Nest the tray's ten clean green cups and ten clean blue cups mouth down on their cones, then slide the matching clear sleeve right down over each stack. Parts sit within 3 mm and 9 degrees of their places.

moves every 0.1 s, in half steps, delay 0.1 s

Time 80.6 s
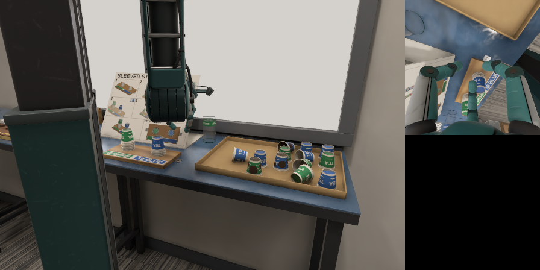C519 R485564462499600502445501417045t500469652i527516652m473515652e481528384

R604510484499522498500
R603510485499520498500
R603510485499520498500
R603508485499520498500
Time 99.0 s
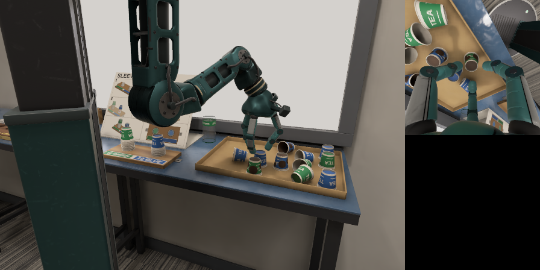C519 R541568422499600500400499505046t500469652i527516652m472516653e476527378

R600508459499532498500
R599510457499530498500
R599510457499530498500
R598508458498528496500
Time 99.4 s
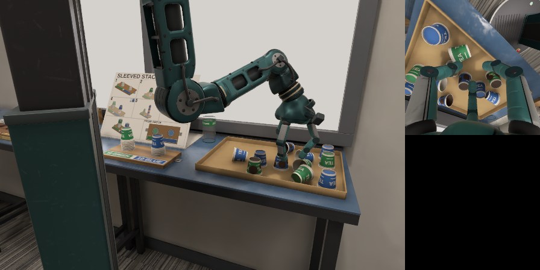C519 R562570413499600501404498528046t500469652i527516652m472516653e487527387

R596508459498526496500
R578510468499520498500
R558510477499514498500
R532506488499508498500
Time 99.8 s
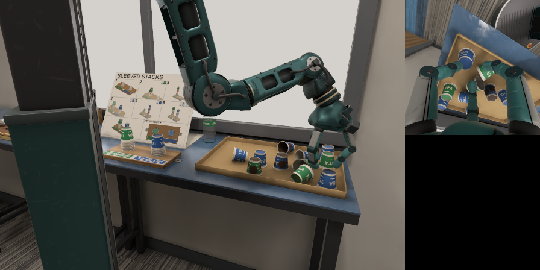C519 R580572405499600501410499545046t500469652i527516652m472516653e502525391

hold
R500500500
hold
hold
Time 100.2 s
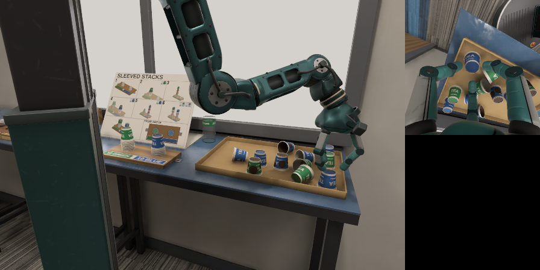C519 R583573404500600500412500547046t500469652i527516652m472516653e505524391

R500512500
R499526498t500501500i499499500m502499499
R497530499t500503499i497498499m505497498
R498528501t500501500i499500500m502499500
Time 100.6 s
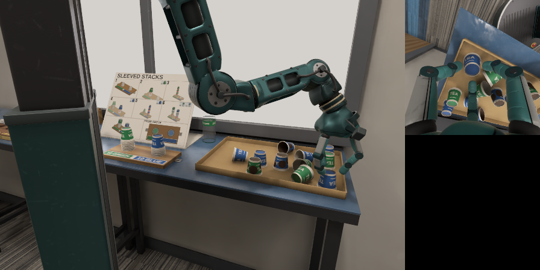C519 R583576403500600500412500547045t500470652i527515652m473515653e505524391

R500518500t500504500i496498500m504498500
R500508500m503498501
R500504500t500504500m504498500
Rt500504500i496498500m504498500
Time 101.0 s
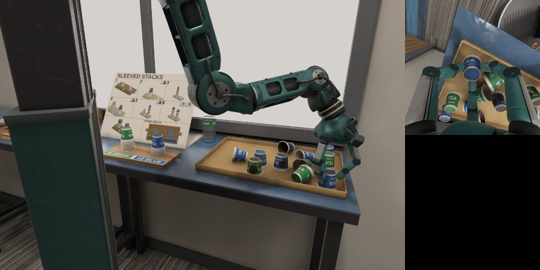C519 R583580403500600500412500547036t500474652i523513652m477513653e504524391

R500480500t500504500m504498500
R498454501t500501500i499500500m502499499
R484432508500496500500t500503498i495497498m506497497
R465424516500490500500t500505498i493496497m508496496
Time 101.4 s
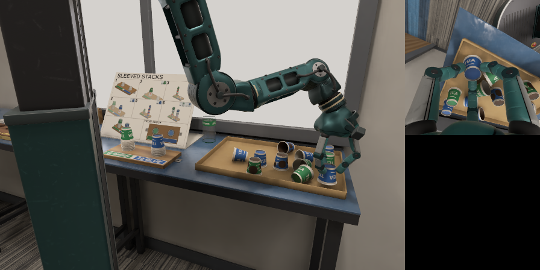C519 R582575404500600500412500547033t500475653i522513653m479512653e504524391

R438442528498482501500t500506498
R414468538498476501500i493496497
R402486542501474502500
R401492543501472502500
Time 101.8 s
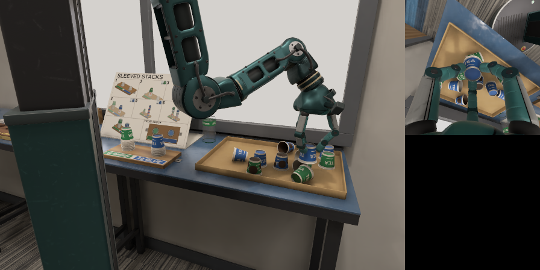C519 R567563410501600500406501533031t500476652i521512652m480512652e496526390

R402494545501470502500
R400494546501468502500
R400494546499466503500
R402494545499464503500
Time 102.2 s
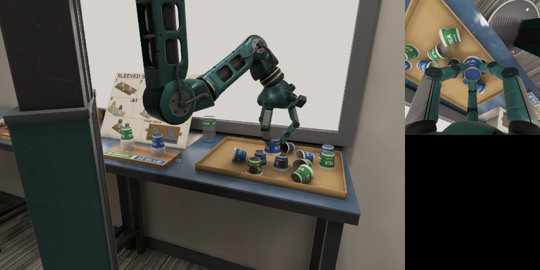C519 R546561420501600500401501511031t500476652i521512652m480512652e482528384

R403494544501464502500
R403496544501462502500
R407496542501462502500
R409494541501462502500
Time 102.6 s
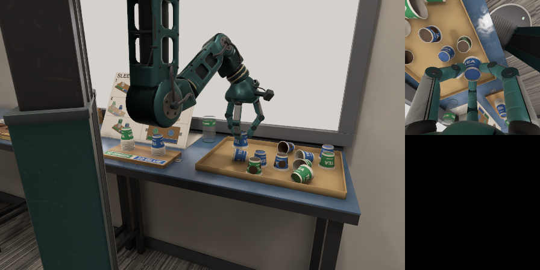C519 R525559429501600499401501484030t500476652i521512652m480511652e476527375

R410494540502462504500
R410496540502462504500
R412496539501464502500
R415494540501464502500
